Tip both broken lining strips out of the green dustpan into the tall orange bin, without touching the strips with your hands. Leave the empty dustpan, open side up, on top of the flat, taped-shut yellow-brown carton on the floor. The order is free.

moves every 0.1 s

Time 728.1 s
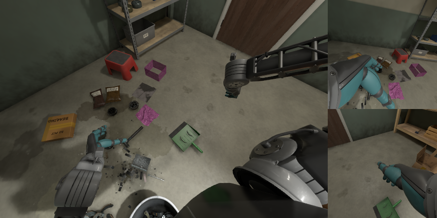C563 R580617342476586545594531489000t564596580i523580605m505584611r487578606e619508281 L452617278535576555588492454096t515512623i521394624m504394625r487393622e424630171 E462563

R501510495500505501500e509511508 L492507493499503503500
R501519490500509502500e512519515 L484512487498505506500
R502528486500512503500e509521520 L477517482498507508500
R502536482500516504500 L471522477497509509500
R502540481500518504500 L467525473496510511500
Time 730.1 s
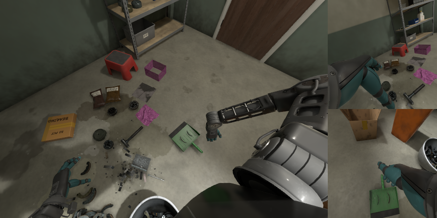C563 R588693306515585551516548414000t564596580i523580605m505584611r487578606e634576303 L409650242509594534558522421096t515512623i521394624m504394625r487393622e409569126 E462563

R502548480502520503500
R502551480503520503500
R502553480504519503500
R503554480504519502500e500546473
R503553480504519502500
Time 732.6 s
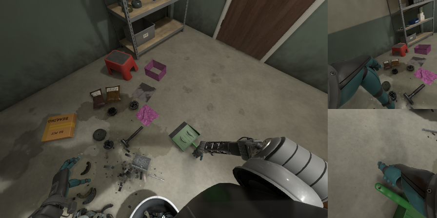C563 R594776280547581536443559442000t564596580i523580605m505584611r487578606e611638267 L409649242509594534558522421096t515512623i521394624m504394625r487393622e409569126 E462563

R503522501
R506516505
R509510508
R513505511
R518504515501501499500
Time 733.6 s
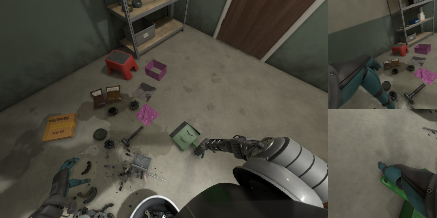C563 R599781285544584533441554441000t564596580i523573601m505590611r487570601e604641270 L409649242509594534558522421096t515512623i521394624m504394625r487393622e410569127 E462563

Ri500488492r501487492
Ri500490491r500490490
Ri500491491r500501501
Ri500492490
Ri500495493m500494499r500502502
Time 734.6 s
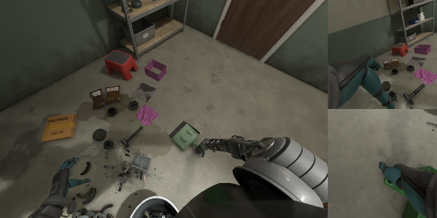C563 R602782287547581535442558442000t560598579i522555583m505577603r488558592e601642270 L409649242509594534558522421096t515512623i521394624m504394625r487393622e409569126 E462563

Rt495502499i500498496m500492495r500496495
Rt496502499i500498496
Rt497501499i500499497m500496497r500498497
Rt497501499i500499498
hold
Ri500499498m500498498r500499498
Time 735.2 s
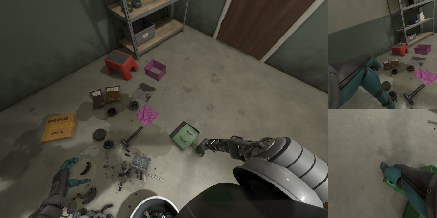C563 R602782287547581535443559443000t553600577i522553578m505569597r487555587e600642269 L409649242509594534558522421096t515512623i521394624m504394625r487393622e409569126 E462563

hold
Rm500498498
Ri500499498m500498498r501499498
hold
Rt501500501m500498498
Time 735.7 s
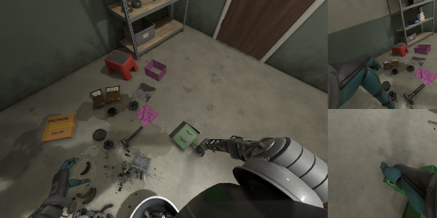C563 R602782287547581535443559443000t553600577i522552576m505566594r488553584e600642269 L409649242509594534558522421096t515512623i521394624m504394625r487393622e409569126 E462563

Ri500499498r500499498
Rm500498498
hold
Ri500500498m500498498r500499498
hold
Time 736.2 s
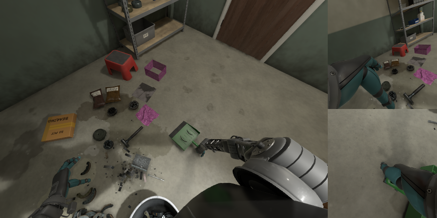C563 R602782287547581535443559443000t554600578i522551574m505563592r488552582e600642269 L409649242509594534558522421096t515512623i521394624m504394625r487393622e409569126 E462563

Rm500498498
Ri500500498r500499498
Rm500499498
Rm500499498
Ri500500498m500499498r500499498
Rm500499498
Rm500499498
Ri500500498m500499498r500499498
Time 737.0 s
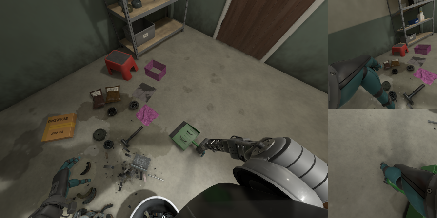C563 R602782287547581535443559443000t554600578i522551570m505560587r488551579e600642269 L409649242509594534558522421096t515512623i521394624m504394625r487393622e409569126 E462563

Ri500500499m500498497
Ri500500499m500498497r500499498
Ri500500499m500498497r500499498
Ri500500498m500499497
Rt501500500m500499497r500499498
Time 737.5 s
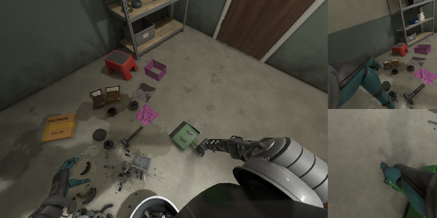C563 R602782287547581535443559443000t554600578i522551568m505557582r488550577e600642269 L409649242509594534558522421096t515512623i521394624m504394625r487393622e409569126 E462563

Rt503499500
Rt506497501m500499498
Rt508496501i500500499m500499498r500499498
Rt507497501m500499498
Ri500500498m500499498
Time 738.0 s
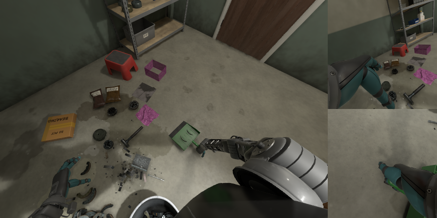C563 R602782287547581535443559443000t563596579i522551566m505556579r488549577e600642269 L409649242509594534558522421096t515512623i521394624m504394625r487393622e409569126 E462563

hold
Ri501500500m500499499
Ri500500499m500499498r500500498
Ri500500499
Rm500499498
Rm500499498
hold
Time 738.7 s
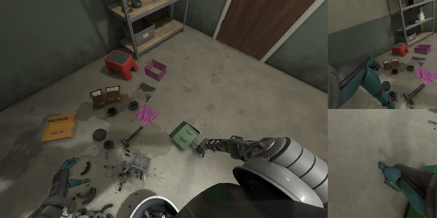C563 R602782287547581535443559443000t564596579i523551565m505554575r488548576e600642269 L409649242509594534558522421096t515512623i521394624m504394625r487393622e409569126 E462563

Ri500500498m500500497r500499498
Rm500500497
hold
Ri500500498m500500497r500499497
hold
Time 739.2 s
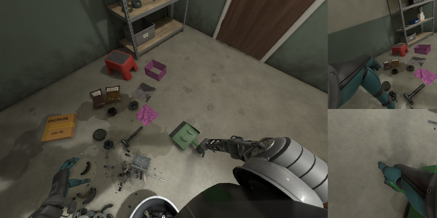C563 R602782287547581535443559443000t564596579i523551564m505554571r488547575e600642269 L409649242509594534558522421096t515512623i521394624m504394625r487393622e409569126 E462563

Ri500500498m500500497
Ri500500498
Rm500500497r500499498
Ri501500498r500499498
Rr500499498
Ri500500498m500500497r500499498
Ri500500498
Rr500500498
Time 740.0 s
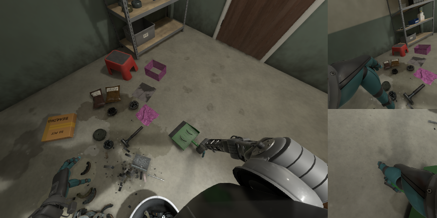C563 R602782287547581535443559443000t564596579i523549561m505553567r488546572e600642269 L409649242509594534558522421096t515512623i521394624m504394625r487393622e409569126 E462563

Ri500501498m500500497r500500498
hold
R499498500501500501500i500501498r500500498
R498497501502500503500i500501498m500500497r500500498
R499495501504500506500
R499494501506500508500i500501498
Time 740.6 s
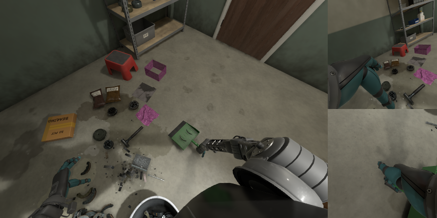C563 R601781287543582538440558445000t564596579i523548559m505552566r488545571e603641269 L409649242509594534558522421096t515512623i521394624m504394625r487393622e409569126 E462563

R498492502508500510500m500500497r500500498
R497491502508500511500i500501498r500500498
R497488502508500511500t496502500
R496484503508499511500t495502500i500500499m500500499
R495475504507497509500m500500498
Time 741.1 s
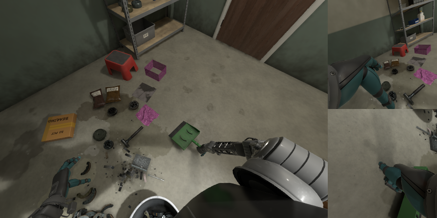C563 R599775289528582549430553452000t560598579i523547558m505550564r488545570e615636266 L409649242509594534558522421096t515512623i521394624m504394625r487393622e409569126 E462563

R495466507505494508500t497501499
R494456509504492506500t497501499
R493449513504490505500t496502499r500500497e538466492
R491444513503489503500i501501497m500501496r500500496e536463495
R490443512503489503500t497501499e533461504
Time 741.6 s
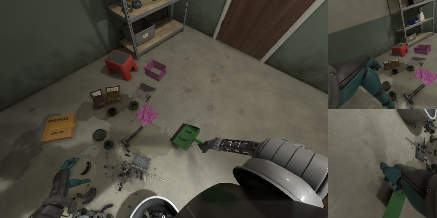C563 R595752294514581556434550444000t555600578i523547557m505549562r488544571e633621261 L409650242509594534558522421096t515512623i521394624m504394625r487393622e409569126 E462563

R490443512503489503500e530459511
R490444512502489504500i500502498m500501496e525458517
R488445513502489503500r500500497e519458523
R484448514502488502500m500501496r500500497e513460528
R478451515501486502500m500501496r500500497e507462534
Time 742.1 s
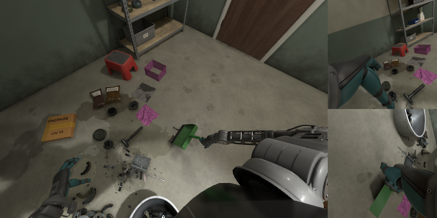C563 R588724301499579561444550434000t554600577i523546556m505547559r488545564e645600271 L409650242509594534558522421096t515512623i521394624m504394625r487393622e409569126 E462563

R473453515500485501500r500500497e500464540
R469455515500484501500m500501496r500500497e494463546
R469457515500484500500r500500497e487463549
R474466512500487500500m500501496r499501497e485468543
R483478508500491500500r499501497
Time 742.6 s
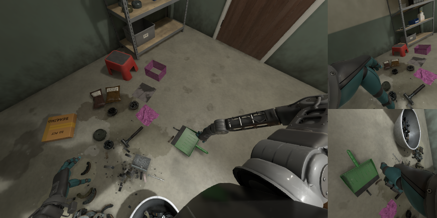C563 R573704308483579558462549422000t554600577i523546556m505545555r488546559e641582292 L409650242509594534558523421096t515512623i521394624m504394625r487393622e409569126 E462563

R493491502m500502496r500501497
Rm500502497r500501497
hold
Rr500501497
Rr500501497
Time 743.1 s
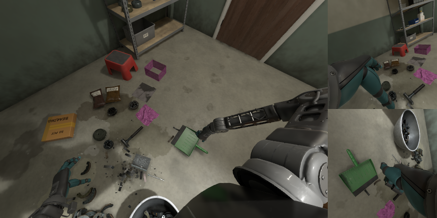C563 R572703308482580558463549421000t554600577i523546556m505545553r488545557e639579296 L409650242509594534558522421096t515512623i521394624m504394625r487393622e409569126 E462563

Rr500501497
Rr500501497 Lm500503500
Li498500500m500520498r500513502
Rr500501497 Li496500500m500547483r500546492
Li495500500m502555459r502561468
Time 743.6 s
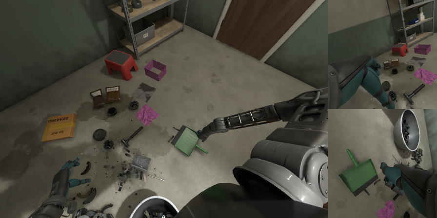C563 R572703308482579558463549421000t554600577i523546556m505545553r488544554e639579296 L409650242509594534558522421084t515512623i518395624m504431615r487427619e409569126 E462563

Rr500501497 Lm503538455r503548450
Li498500500m502514469r503520459
Rr499501497
Lm500500496r500501493
Rr500501497 Lr500500495
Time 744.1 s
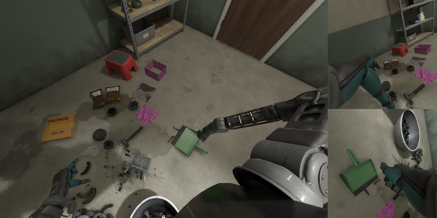C563 R572703308482579558463549421000t554600577i523546556m505545553r487543551e639579296 L409650242509594534558522421072t515512623i515395624m506456575r490461570e409569126 E462563

Lr500499496 B501500496
Rr500501497 B504500488
B509501477
Rr500502497 B514502465
Rr500502497 B518503454
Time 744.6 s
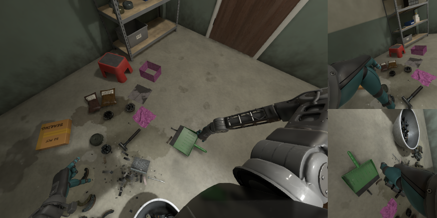C563 R572703308482580558463549421000t554600577i523546556m505545553r488542548e638579297 L409650242509594534558522421072t515512623i515394624m506456574r490460566e411569124 E462563

B521504444
B525505436
B528507428
B530510422
B531512418
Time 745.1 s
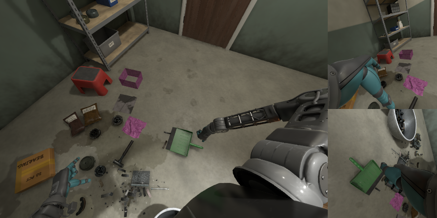C563 R572703308482579558463549421000t554600577i523546556m505545553r488542547e638579298 L409650242509594534558522421072t515512623i515394624m506456574r490460566e413569122 E462563

B532514415
B532516414
B530518414
B528519416
R500500499 B525519420
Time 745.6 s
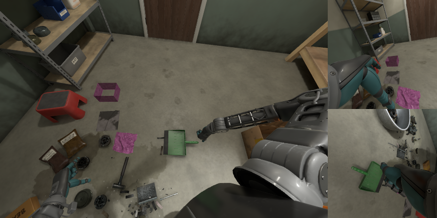C563 R572703308482579558463549421000t554600577i523546556m505545553r488542547e638579299 L409650242509594534558522421072t515512623i515394624m506456574r490460566e413569122 E462563

B523519426
B519518433
B516517441
B512515450
B509512460
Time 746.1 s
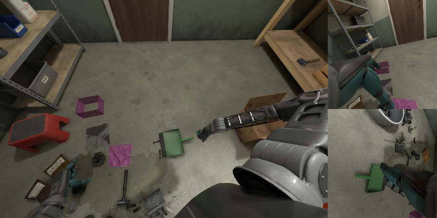C563 R572703308482579558463549421000t554600577i523546556m505545553r488542547e639579297 L409650242509594534558522421072t515512623i515394624m506456574r490460566e411569124 E462563

B507508471
B504505483
B501503492
B501503492
B504505483
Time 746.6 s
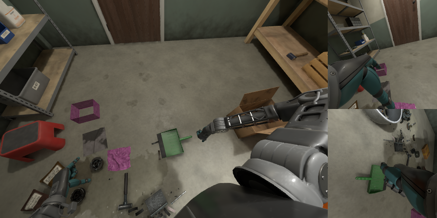C563 R572703308482580558463549421000t554600577i523546556m505545553r488542547e639579297 L409650242509594534558522421072t515512623i515394624m506456574r490460566e410569126 E462563

B506509470
B508513458
B510517447
B511520438
B512523431
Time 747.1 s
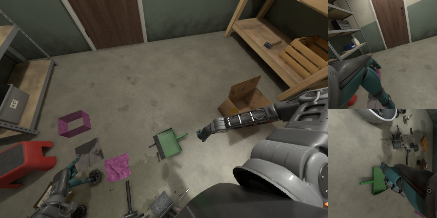C563 R572703308482580558463549421000t554600577i523546556m505545553r488542547e638579299 L409650242509594534558522421072t515512623i515394624m506456574r490460566e412569123 E462563

B512526425
B511529420
B510531416
B509533414
B507533414
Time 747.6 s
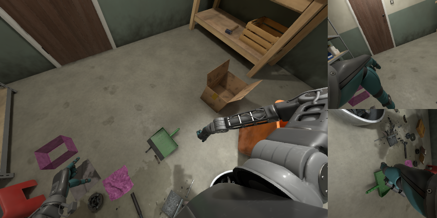C563 R572703308482580558463549421000t554600577i523546556m505545553r488542547e638579300 L409650242509594533558522421072t515512623i515394624m506456574r490460566e413569123 E462563

B504533415
B502531418
B501529423
B499527430
B497524438
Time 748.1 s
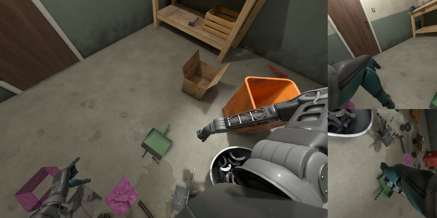C563 R572703308482579558463549421000t554600577i523546556m505545553r488542547e638579299 L409650242509594534558522421072t515512623i515394624m506456574r490460566e412569124 E462563

B497520446
B498515456
B498511467
B498507479
B499504490
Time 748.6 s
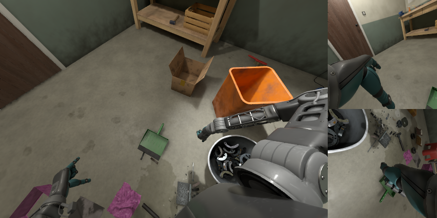C563 R572703308482579558463549421000t554600577i523546556m505545553r488542547e639579296 L409650242509594534558522421072t515512623i515394624m506456574r490460566e410569126 E462563

hold
hold
hold
hold
hold
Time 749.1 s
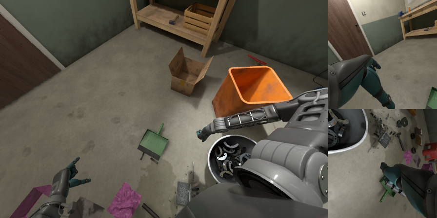C563 R572703308482579558463549421000t554600577i523546556m505545553r488542547e639579296 L409650242509594534558522421072t515512623i515394624m506456574r490460566e409569126 E462563

hold
hold
hold
hold
Ri500501497m500502497r499502498 L503504497499501500500t500496501i500504501
Rt502499501i500498506m500498508r500497508 L506510493498503501500t500488502i500511502
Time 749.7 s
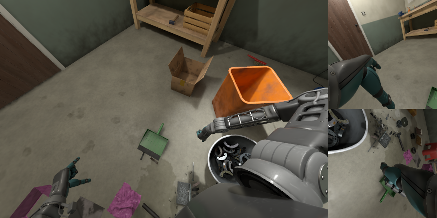C563 R572703308482579558463549421000t554600577i523546556m505545553r488542547e639579296 L410650242510594533557522421070t515511623i515396624m506456574r490460566e409569126 E462563

Rt506498502i499505530m500503533r501500532 L511519487497506502500t500488501i500513501
Rt509496502i500527545m500529554r500522553 L515527482496508503500t500488500i500513500
Rt507497501i500535539m500538546r499539548 L520534477495510504500t500490500i500511500
Rt505498501m500535523r498535526 L523539474494512504500t500489500i500512500
Ri501514505m500518506 L525541472493513504500t500488500i500512500
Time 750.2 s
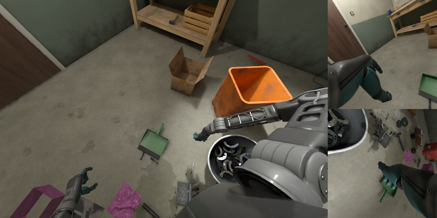C563 R572703308482579558463549421000t563596580i523575604m505577609r487572605e639579296 L418664232509596525544519412041t515492625i515417626m506456574r490460566e410571125 E462563

Rr500507501 L525542472493513504500t500490500i500511500
Rm500503501 L525542472493512505500t500490500i500505500
L525542472493512505500t500499500i500504500
L525542471493512504500t501486497i502517496m500500498r500500498
L525541472493513504500t500497499i500504499m500500499r500500499
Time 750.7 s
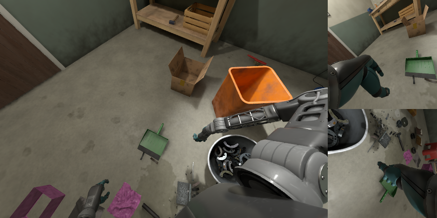C563 R572703308482579558463549421000t565596580i523580604m505584611r487579606e639579296 L431685218505599512523510403020t515479624i516431625m506456574r490460566e415583120 E462563

L524541472493513504500t501484497i501513497m500500498r500500498
L524541473493512504500t499504501i498491502m500500501r500500501
L525541472493512504500
L525542472494513505500
L525543472494513505500
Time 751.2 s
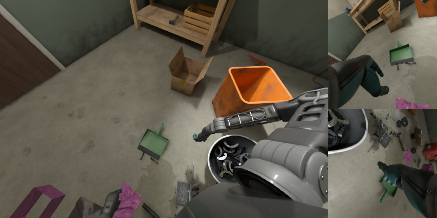C563 R572703308482579558463549421000t565596580i523580604m505584611r487579606e639579296 L443706204499600500500500400020t515477624i515428625m506456574r490460566e422595118 E462563

L524543473495512505500
L523543475496512506500
L523545474496512506500
L523545474496512506500
L523545474497512506500
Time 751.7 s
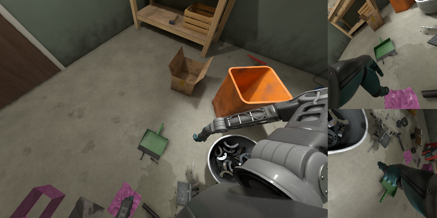C563 R572703308482579558463549421000t565596580i523580604m505584611r487579606e639579296 L454728190488599493480491403021t515478624i515428625m506456574r490460566e433609117 E462563

L523545474497513507500
L523546474497512507500
L523545475497512506500
L523544475497512506500
L520540477497511506500
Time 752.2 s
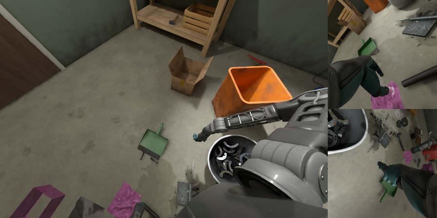C563 R572703308482579558463549421000t565596580i523580604m505584611r487579606e639579296 L466751178476597493460483410021t515478624i515428625m506456574r490460566e450623117 E462563

L517535480497509505500
L513525485498507504500
L508516490499505502500
L503508495
L500503498
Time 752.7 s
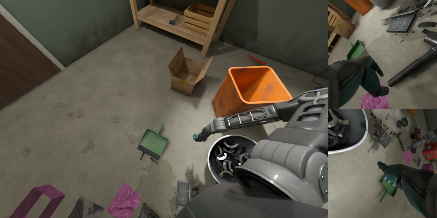C563 R572703308482579558463549421000t565596580i523580604m505584611r487579606e639579296 L472763171470595493451479415021t515478624i515428625m506456574r490460566e464629119 E462563

hold
hold
hold
L500504501
L499509502500500501500
